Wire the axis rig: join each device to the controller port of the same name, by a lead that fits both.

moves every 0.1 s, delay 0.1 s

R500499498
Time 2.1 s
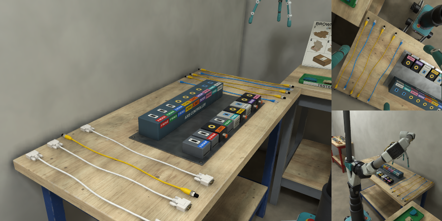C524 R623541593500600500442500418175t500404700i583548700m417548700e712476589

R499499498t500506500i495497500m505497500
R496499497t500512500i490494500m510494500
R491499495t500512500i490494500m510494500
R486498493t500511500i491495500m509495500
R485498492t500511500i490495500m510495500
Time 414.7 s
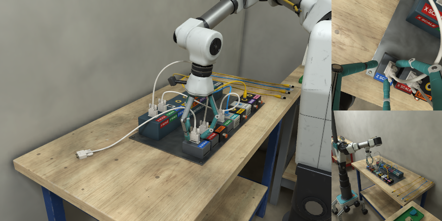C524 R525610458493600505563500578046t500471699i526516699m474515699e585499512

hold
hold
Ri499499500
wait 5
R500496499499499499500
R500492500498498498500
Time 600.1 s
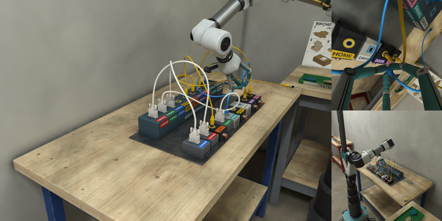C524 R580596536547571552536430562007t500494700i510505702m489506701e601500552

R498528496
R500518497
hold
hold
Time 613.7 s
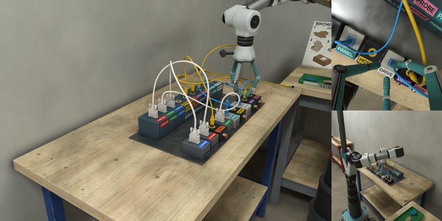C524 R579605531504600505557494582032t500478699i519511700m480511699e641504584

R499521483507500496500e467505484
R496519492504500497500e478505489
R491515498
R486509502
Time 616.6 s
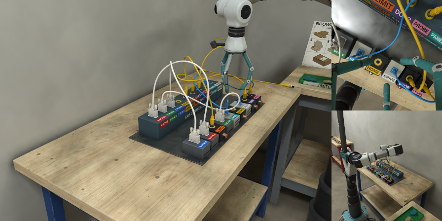C524 R570595530502600503558497581068t500459699i535520700m465520699e636501581

R510454494498507501500
R508450494497508502500
R507449494497508502500
R507449494497508502500e520480500
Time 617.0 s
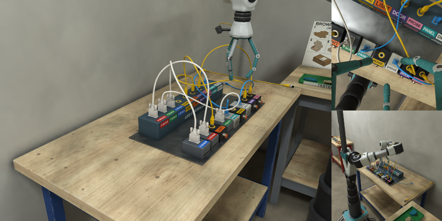C524 R573581528500600500564500577069t500459699i535521700m465521699e641495582

R507448495498508501500
R506445495499506501500
R504443496499505501500
R503447497
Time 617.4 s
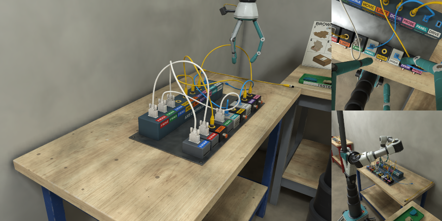C524 R574565527498600498570503572070t500459699i535521700m465521699e647489581

R501455498
R501470498
Re504493497
hold
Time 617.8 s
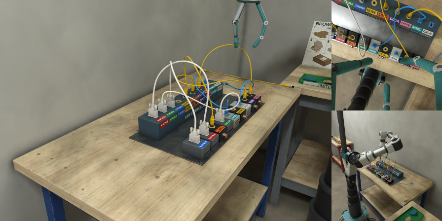C524 R575552527497600497571504570070t500459699i535521700m465521699e649484580

hold
hold
hold
R502499508499503501500t500503500i498498500m502498500
R504499519498508502500t500508500i493496500m507496500
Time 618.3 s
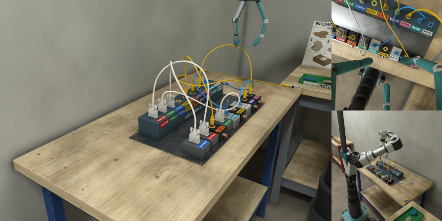C524 R575551527497600497571504570070t500459699i535521700m465521699e650482579

R508499539496516505500t500512500i490494500m510494500
R512499556495523507500t500512500i489494500m510494500
R515499569494528509500t500512500i489494500m510494500e567524521
R518499576494531510500t500511500i490494500m510494500
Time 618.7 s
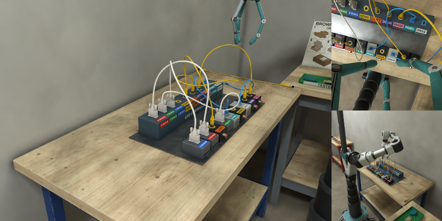C524 R576551536493600495579509560046t500471700i526515700m474515700e659486583

R518499577495533511500t500505499i493496498m507496498
R518499577497533512500t500518494i477487491m523487491
R518499577498534512500t500501500i499499500m501500500
R518499577499533512500t500510498i489493497m511494497
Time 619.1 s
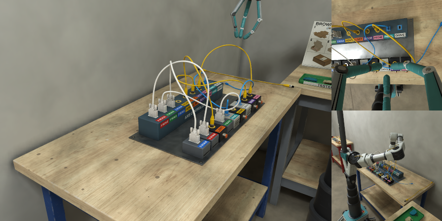C524 R581551560479598493593522529013t500485697i510506696m489506696e680494588

R518501575500533512500t500493503i509506504m491505504e553527499
R518506572501533512500e548524496
R516519562502533512500
R513533551503534512500
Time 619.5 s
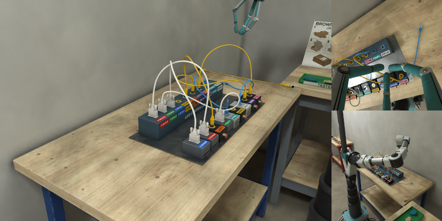C524 R585551585465594502594535495016t500485699i512507698m488507698e696502588

R511550538504534512500
R508562529505533512500
R507571523507533511500
R506573521508533511500
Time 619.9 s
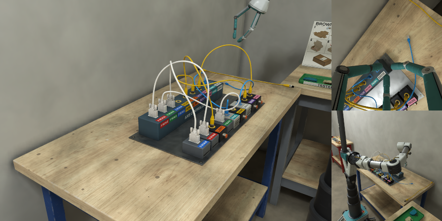C524 R588564601458589519581546464021t500483699i514509699m485508699e707511587

R505574519508533510500e499513502
R504573518509533510500e486508506
R502571516509531509500e470505510
R500568514509530508500e457505513
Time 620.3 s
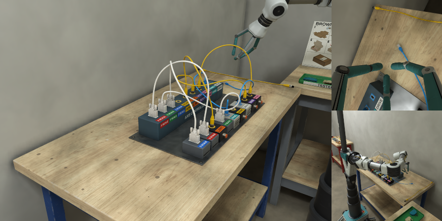C524 R590587610459582541558558443021t500483699i514509699m485508699e707516588

R497562512509527506500e448505513
R495556510509525505500
R495544507507520504500
R495532504506515503500
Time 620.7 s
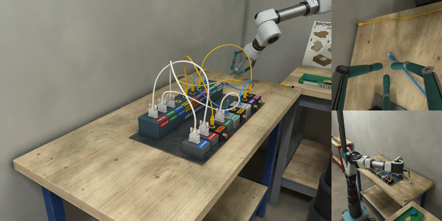C524 R590607616469574559535567435021t500483699i514509699m485508699e692517592

R497518502
hold
hold
hold
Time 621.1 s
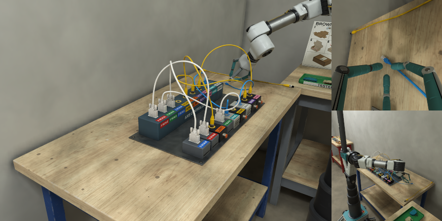C524 R589616618475570566525571434021t500483699i514509699m485508699e682520593

hold
R499501504502499501500
R498504509504498502500
R496509517507496503500
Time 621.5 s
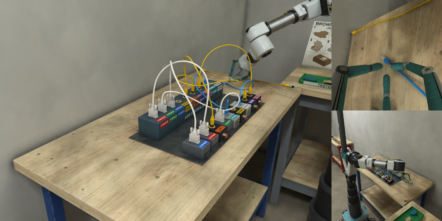C524 R589616618475570567525572435021t500483699i514509699m485508699e681520593

R494512522508495504500
R493515524508495503500
R493516521e495507501
R494515515504498501500
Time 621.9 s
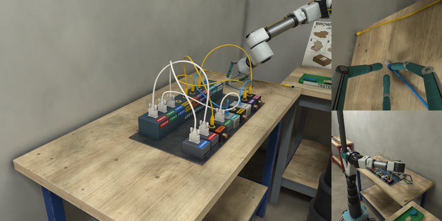C524 R587620626469563571525577442021t500483699i514509699m485508699e682523593

R496513509502499501500
R497510504
R499507501
R500504500
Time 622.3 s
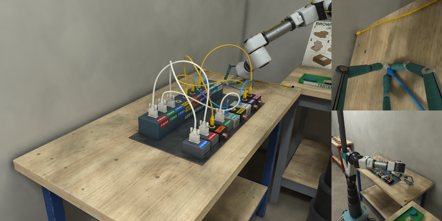C524 R586624629468562572525579444021t500483699i514509699m485508699e679525593

R500502499i501501501m500501501
Ri501502501m500502501
Ri501503501
Ri501504501m499504501
hold
Ri487495499m512495499
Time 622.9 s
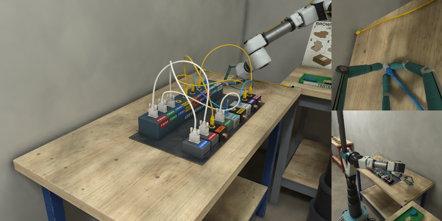C524 R585625629468561572525579444019t500483699i515506699m486506699e678525593

Ri485495499m515495499
Ri489497499m511496499
Ri490501499m510501499
Ri490502498m510502498
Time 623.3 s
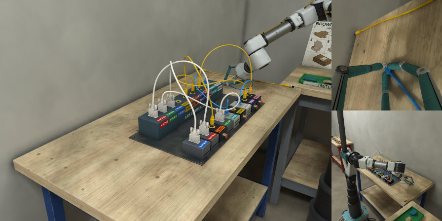C524 R585625629468561572525579444013t500483699i511503701m489503701e678526593

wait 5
R500494499499500499500
R500487499498500499500
R500477499496500498500
R500470499496500498500e514486499
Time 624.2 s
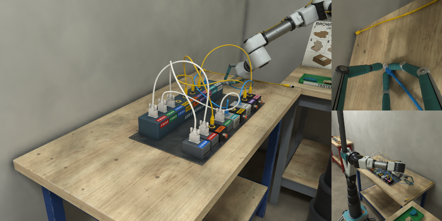C524 R586624629468563571526578443014t500483699i511505701m489505701e679525593

R499469499496500498500e512484499
R499474499496500499500
R500483499
R500490499
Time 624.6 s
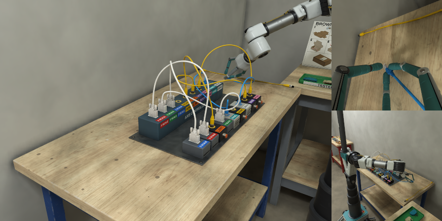C524 R585616629469566568527575439014t500483699i511505701m489505701e683520593

hold
hold
hold
hold
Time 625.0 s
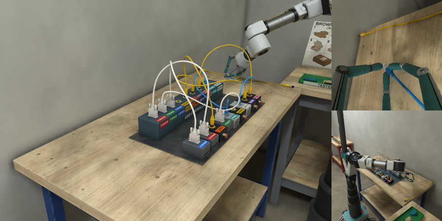C524 R585614629469567568527574439014t500483699i511505701m489505701e684519593

hold
hold
R499495497497502498500
R496489495494505497500
R491480491488509495500
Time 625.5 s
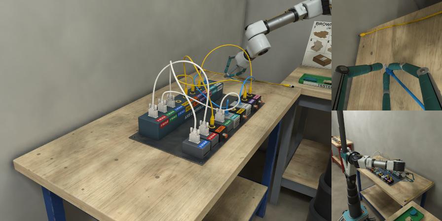C524 R585614629470567567527574438014t500483699i511505701m489505701e684519593

R486472487482513493500
R484465484477516492500
R482462482474517493500
R482461482472518494500
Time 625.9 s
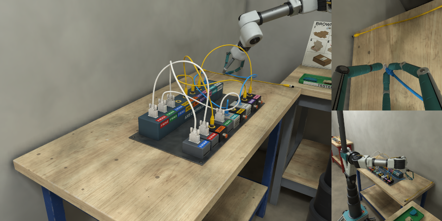C524 R583608626482579559523561425014t500483699i511505701m489505701e677515593

R482461482471518495500e471488497
R483462482471518496500e471491497
R484463482471518498500e473494497
R484463482471518500500
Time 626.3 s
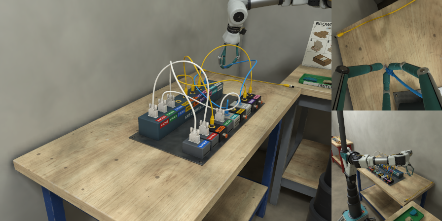C524 R579598620497594535510535407014t500483699i511505701m489505701e668511592

R486464482471518501500
R487465483472518502500
R487466483472518503500
R487469481472518505500
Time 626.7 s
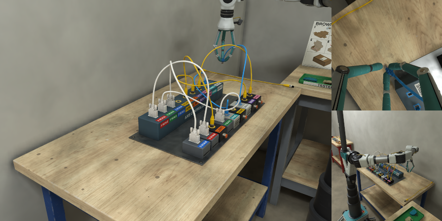C524 R574587613501600504490504401014t500483699i511505701m489505701e661510591

R487475479472518506500
R485485474473518508500
R482494469473518509500
R480503464474518510500
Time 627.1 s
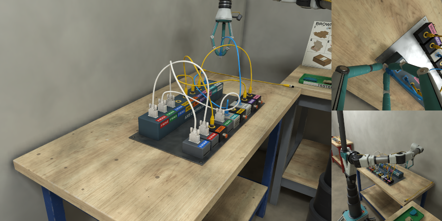C524 R569579605493597475472474408014t500483699i511505701m489505701e658513591

R480509462475518511500
R481517465478515510500
R484525469483512509500
R488535476489508506500
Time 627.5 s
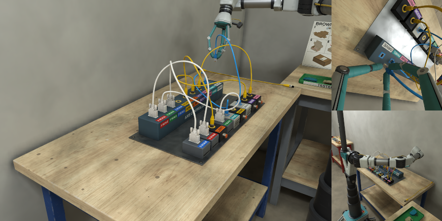C524 R562581592476585453460448425014t500483699i511505701m489505701e662522592

R491543483
R495542488497502502500
R497537492e499517499
R498527495e499511499
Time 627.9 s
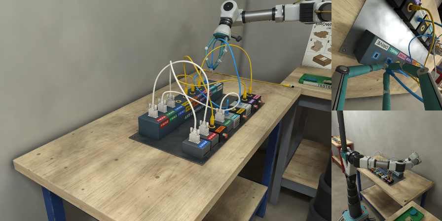C524 R558592586469579447458439433014t500483699i511505701m489505701e664530592

R500518497
R500509498
hold
hold
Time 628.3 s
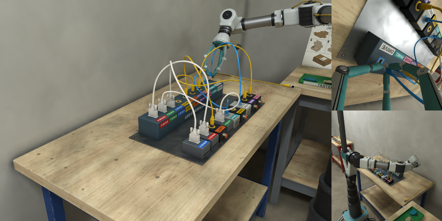C524 R557599585468578446459438433014t500483699i511505701m489505701e664533592

hold
hold
R500499498501501499500
R501501499502503498500
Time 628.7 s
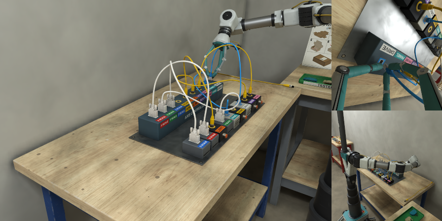C524 R557600585468578447459438433014t500483699i511505701m489505701e664533592

R501502499503504497500
R501503499504504497500
R501503499503503497500
R501503498
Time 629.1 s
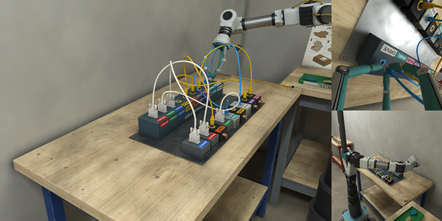C524 R558601586469580450455441433014t500483699i511505701m489505701e665532592

hold
hold
hold
hold
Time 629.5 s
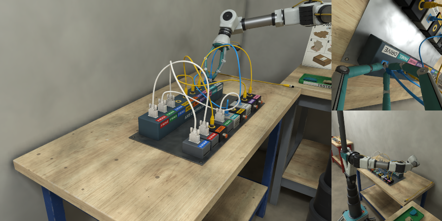C524 R558602586469582451453442433014t500483699i511505701m489505701e665532593

R500501499
R500503499
R500504499
R500503498
R500501498501500500500
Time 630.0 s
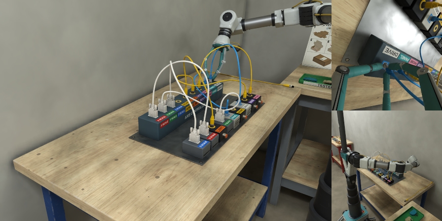C524 R558604586469582451453442433014t500483699i511505701m489505701e665532592

hold
hold
R501500499
hold
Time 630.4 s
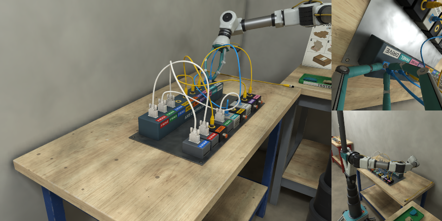C524 R558604586469582452453443433015t500483699i511505701m489506701e665532592

hold
hold
R500501498
R500502498
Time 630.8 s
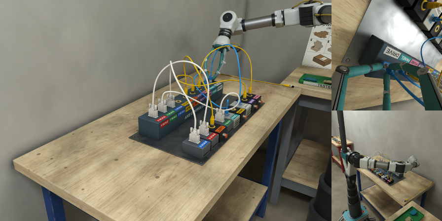C524 R558604586469582452453443433015t500483699i511505701m489506701e665532592

R500503498502500498500
R499503497505500496500
R498502496511500493500
R497500494516499489500
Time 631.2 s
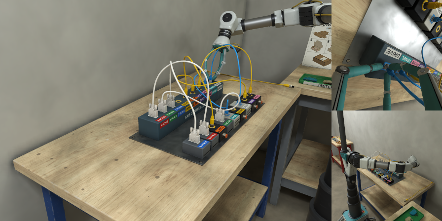C524 R558605586470583453452444432015t500483699i511506701m490507701e664532592

R497498494520499487500
R496497494521499485500
R496497493522500485500
R496498493522500485500
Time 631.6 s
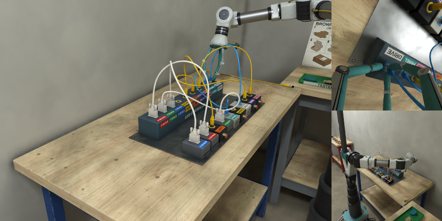C524 R558605586481593468447463423015t500483699i511506701m490507701e659525592

R497499493522499485500
R497500493520499486500
R498501495516500489500
R499503497510500493500
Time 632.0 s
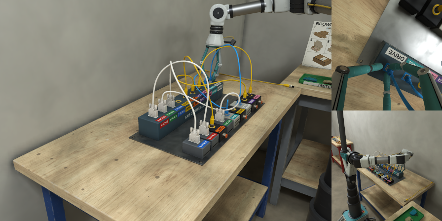C524 R557605585496599489444489418015t500483699i511506701m489507701e648518589

hold
R501503499
hold
hold
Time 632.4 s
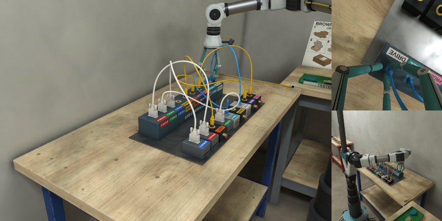C524 R557605585502600498444499417015t500483699i511506701m490506701e644515587

hold
Rt500499500i506504498m494504498
Rt500498500i507505498m492505498
Ri508505498m492505498
Ri503502500m497501500
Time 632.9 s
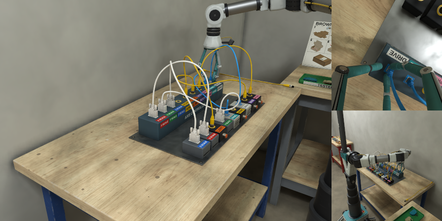C524 R557606585502600498444499417022t500482699i515508699m485509699e644516587

Ri499500500m501499500
Ri498499501m502499501
hold
hold
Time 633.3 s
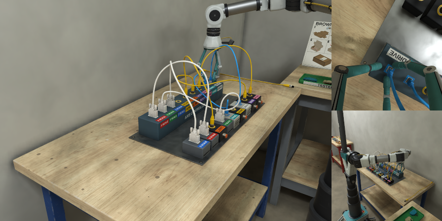C524 R557606585502600498444500417026t500481699i517510699m483510699e644515587

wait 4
R500497499501500500500
R500495498
R500491498
R500487497501501501500
R500484497
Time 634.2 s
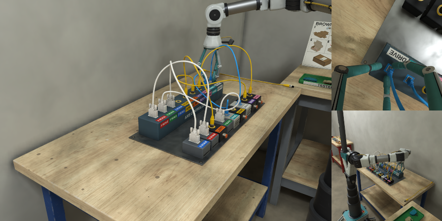C524 R557605585502600499444500417025t500481699i516510700m483510700e644515587

R500482497501501502500
R500483497e504491500
R500485498
R500490498
